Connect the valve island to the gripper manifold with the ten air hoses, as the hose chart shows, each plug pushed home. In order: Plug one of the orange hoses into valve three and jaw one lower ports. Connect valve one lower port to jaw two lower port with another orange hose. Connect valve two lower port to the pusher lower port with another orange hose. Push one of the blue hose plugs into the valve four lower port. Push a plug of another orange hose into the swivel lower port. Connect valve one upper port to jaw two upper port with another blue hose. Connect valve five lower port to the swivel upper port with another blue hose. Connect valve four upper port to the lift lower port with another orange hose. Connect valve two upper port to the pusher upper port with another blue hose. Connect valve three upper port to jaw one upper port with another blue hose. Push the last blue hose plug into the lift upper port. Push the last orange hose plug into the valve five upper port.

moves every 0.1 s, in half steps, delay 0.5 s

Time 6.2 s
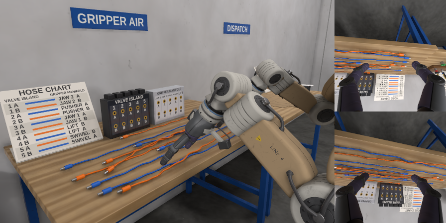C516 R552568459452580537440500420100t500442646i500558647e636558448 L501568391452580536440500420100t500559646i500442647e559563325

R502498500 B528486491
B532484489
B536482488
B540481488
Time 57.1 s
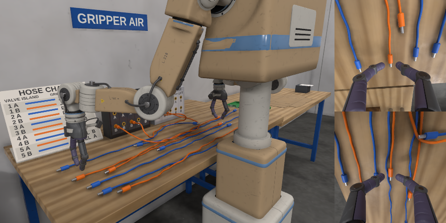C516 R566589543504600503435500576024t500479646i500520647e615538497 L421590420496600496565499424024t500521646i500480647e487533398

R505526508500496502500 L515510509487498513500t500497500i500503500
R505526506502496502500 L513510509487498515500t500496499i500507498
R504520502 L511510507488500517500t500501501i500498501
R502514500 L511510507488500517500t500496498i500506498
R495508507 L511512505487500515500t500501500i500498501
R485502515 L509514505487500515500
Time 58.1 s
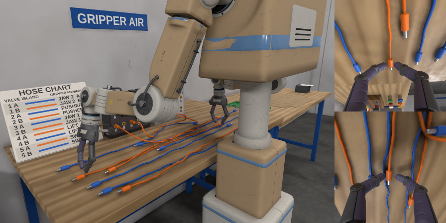C516 R567597545504600504432500573024t500479646i500520647e614538496 L424594423479596481566500425014t500516645i500486645e488534390

R494504474537500461500t500502500i500498500 L502506498
R501510486520500478500t500502499i500496499 L502506498
R499510494t500500502i500501502 L502504500t500495500i500504500
R500504496500500500500t500503501i500498501 L504500500
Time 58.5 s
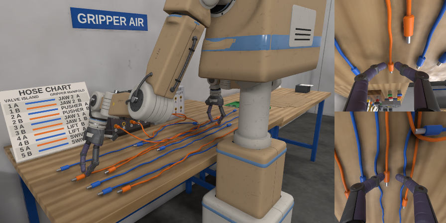C516 R562598548506600506432500574023t500480646i500520647e611537499 L425598424472593475566499425018t500518646i500483646e485533387

Ri500498501 Lt500495500i500504500
Rt500505500i500496500 Lt500495500i500504500
Rt500505500i500495500 Lt500495500i500504500
Rt500505500 Lt500495500i500504500
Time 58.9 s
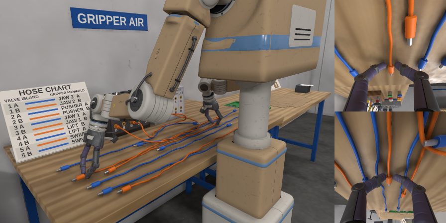C516 R561599545528593526432500573013t500484645i500514645e610534512 L425599424472593475566500425018t500518646i500483646e485533387

Rt500505500i500496500 Lt500495500i500505500
Rt500501500i500499500 Lt500494500i500505500
Rt500506497i500491496 Lt500494500i500506500
Rt500507497i500489496 Lt500492499i500507499
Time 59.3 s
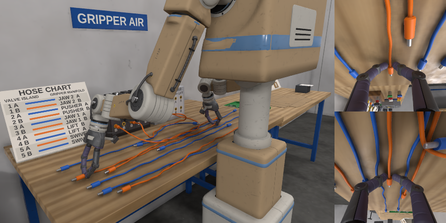C516 R561599545528593526432500573007t500487646i500511646e609534512 L425600424472593475566500425007t500512646i500488646e485533387

Ri500490496 Lt500492498i500508498
Lt500493497i500508497
Lt500488494i500515493
Lt500489495i500514494
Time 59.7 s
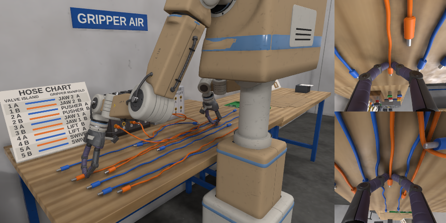C516 R561599545528593526432500573004t500490647i500510647e609534512 L425599424472593475566500425003t500509647i500490648e485533387

hold
hold
R502484500 L502482500
R500466500500496500500 L504462502500502500500
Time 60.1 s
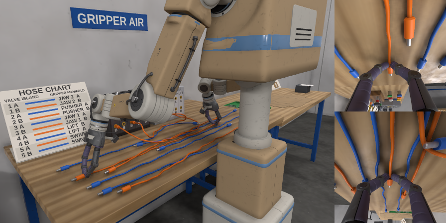C516 R561599545528593526432500573002t500490646i500509647e609534512 L425599424472593475566500425002t500508648i500490648e485533387

R496452502500482500500 L509444511500512500500
R490444505500468500500 L516436527500522500500
R479448512500456500500 L531444557500534500500
R470460519500452500500 L542460585500544498500
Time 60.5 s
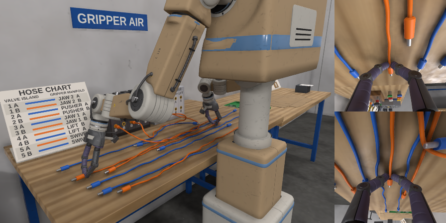C516 R561599545528593526432500573002t500490646i500509647e609534512 L425599424472593475566500425001t500508648i500490648e485533387

R464472523498450500500 L545476594500550498500
R464478523498448500500 L545484594500554500500
R464484519500448500500 L544490590500556500500
R466488519500448502500 L544490586502556498500t500487495i500515494
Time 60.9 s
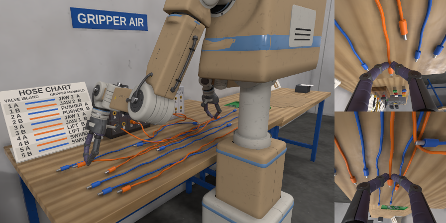C516 R559589546523593530421500561002t500490647i500509647e612533514 L427588428469593479557500418001t500508648i500490648e485533385

R466490519500450502500 L542490583502556498500t500487494i500516493
R466490519500448500500 L542490585502556498500t500486494i500518492
R464490521500450500500 L540490583500556498500t500485493i500519491
R464490521498450502500 L540490585500556498500t500484492i500520490
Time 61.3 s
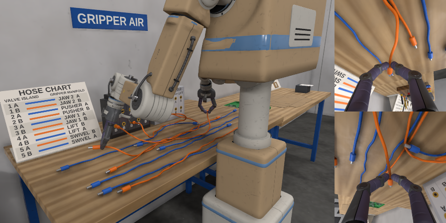C516 R550584551511593535404501527002t500490647i500509647e611533515 L436583449464593491522499403002t500509648i500490648e486533391

R464492521498450502500 L542492589502554500500t500483492i500522489
R462494524500450500500 L543492592502554500500i500523489
R459496530500448500500 L539494597502550498500t500482491i500524488
R455500534500450502500 L533498599502546498500
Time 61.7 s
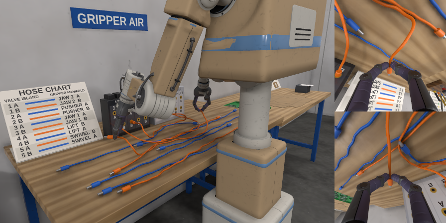C516 R542582555497593537401501489002t500490647i500509647e609533514 L445582467464593506481499402001t500508648i500490648e487533398

R453508536500460502500 L514510589502534500500
R457514536500474502500 L494518571502522500500
R471516529500488500500 L482518546
R482512520 L482514524
